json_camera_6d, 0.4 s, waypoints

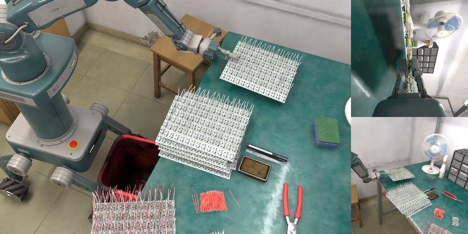R 211 -212 1260, 91 38 -17, 6 -53 -85, 6. Base. Camera 975, -3 -58 -82
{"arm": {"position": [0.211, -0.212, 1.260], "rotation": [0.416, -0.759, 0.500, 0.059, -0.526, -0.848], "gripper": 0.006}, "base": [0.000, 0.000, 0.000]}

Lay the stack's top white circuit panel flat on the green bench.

{"arm": {"position": [0.223, -0.206, 1.283], "rotation": [0.421, -0.757, 0.500, 0.120, -0.500, -0.858], "gripper": 0.000}, "base": [0.000, 0.000, 0.000]}
